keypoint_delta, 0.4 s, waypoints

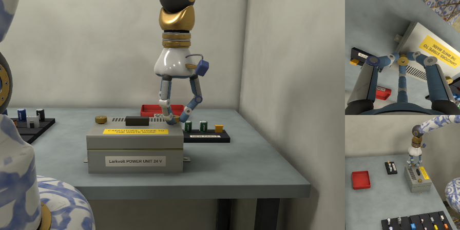R 9 175 630, 0 100 -1, -100 0 -5, 20, tips 0 -17 146, 15 9 147, -17 9 146. Base. Camera 274, 0 26 96, 100 -2 0

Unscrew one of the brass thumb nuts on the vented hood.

R500497500494500470505500534t500496500i502502500m497501500 B500500500
